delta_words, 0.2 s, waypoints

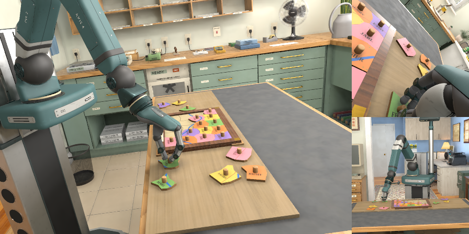R -61 340 652, -5 99 -15, 94 0 -34, 7, tips 15 36 125, 24 58 125, 6 58 125. Camera 377, -4 34 94, 99 12 0

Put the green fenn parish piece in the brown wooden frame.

R down 5 tipaway 0 close 7t500505500i500495500m500496500
